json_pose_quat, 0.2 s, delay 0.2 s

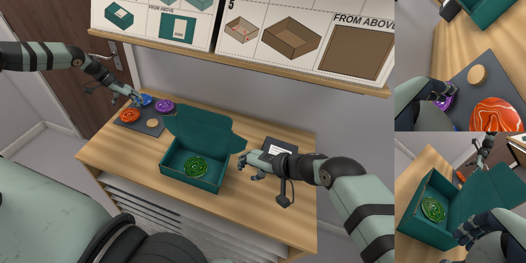R 414 -291 129, 6 16 -99, 38 91 17, 31, tips 12 17 104, 17 61 105, 3 61 105, -10 62 102. L 568 255 83, 0 1 -100, -34 94 1, 81, tips 13 18 99, 18 -92 103, 3 -97 101, -11 -98 98. Base. Camera 80 -249 645, 62 23 -75, 37 -93 2
{"right": {"position": [0.414, -0.291, 0.129], "rotation": [0.014, 0.198, 0.976, 0.085], "gripper": 0.031, "thumb": [0.012, 0.017, 0.104], "index": [0.017, 0.061, 0.105], "middle": [0.003, 0.061, 0.105], "ring": [-0.010, 0.062, 0.102]}, "left": {"position": [0.568, 0.255, 0.083], "rotation": [0.003, -0.175, 0.985, 0.006], "gripper": 0.081, "thumb": [0.013, 0.018, 0.099], "index": [0.018, -0.092, 0.103], "middle": [0.003, -0.097, 0.101], "ring": [-0.011, -0.098, 0.098]}, "base": [0.000, 0.000, 0.000]}

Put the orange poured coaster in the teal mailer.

{"right": {"rotation": [0.013, 0.198, 0.976, 0.084], "gripper": 0.032, "ring": [-0.010, 0.061, 0.102]}, "left": {"position": [0.565, 0.254, 0.026], "rotation": [0.002, -0.175, 0.985, 0.006], "thumb": [0.013, 0.017, 0.100], "index": [0.018, -0.095, 0.101], "middle": [0.003, -0.096, 0.102], "ring": [-0.011, -0.097, 0.098]}}
